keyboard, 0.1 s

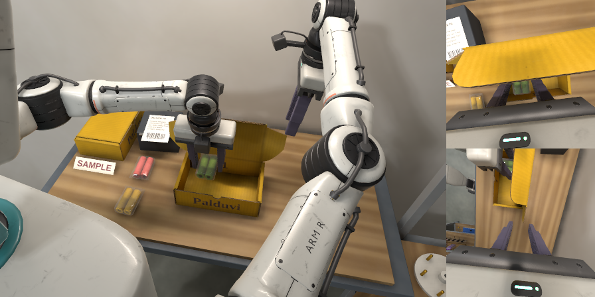R 181 484 575, -10 99 1, 17 1 98, 44. L -16 607 548, 4 98 21, 99 0 -16, 54. Base. Camera 1517, 3 71 71, 100 -4 0

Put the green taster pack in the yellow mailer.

L> a1 f20 x2
